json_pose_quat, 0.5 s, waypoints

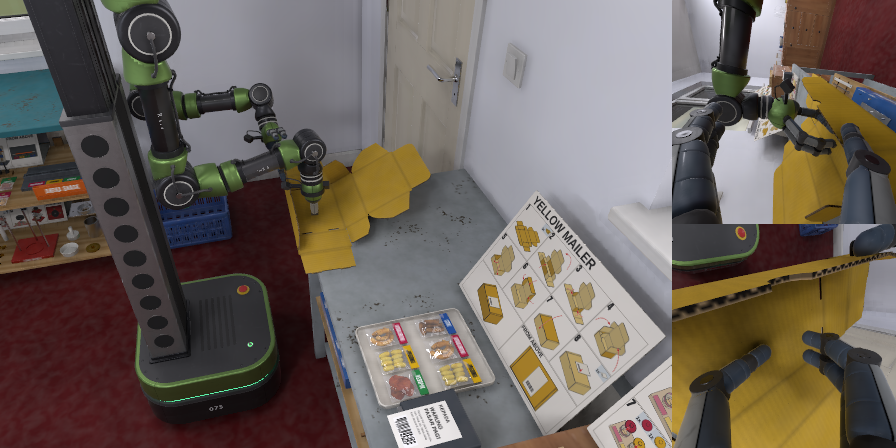R 412 -100 29, 11 57 -81, 13 80 58, 34, tips 0 -23 143, 12 28 147, -12 28 147. L 337 -20 137, 11 -99 -7, -2 7 -100, 126, tips 0 74 146, 12 -74 146, -12 -74 146. Base. Camera 213 -1367 977, 16 76 -63, 97 -22 -3
{"right": {"position": [0.412, -0.100, 0.029], "rotation": [0.033, 0.080, 0.949, 0.305], "gripper": 0.034, "thumb": [0.000, -0.023, 0.143], "index": [0.012, 0.028, 0.147], "middle": [-0.012, 0.028, 0.147]}, "left": {"position": [0.337, -0.020, 0.137], "rotation": [0.034, -0.042, 0.731, -0.680], "gripper": 0.126, "thumb": [0.000, 0.074, 0.146], "index": [0.012, -0.074, 0.146], "middle": [-0.012, -0.074, 0.146]}, "base": [0.000, 0.000, 0.000]}

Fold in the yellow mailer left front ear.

{"right": {"position": [0.407, -0.101, 0.014], "rotation": [0.025, 0.080, 0.948, 0.306], "gripper": 0.073, "thumb": [0.000, -0.061, 0.145]}, "left": {"position": [0.293, 0.036, 0.097], "rotation": [0.073, 0.013, 0.736, -0.673], "thumb": [0.000, 0.072, 0.146]}}
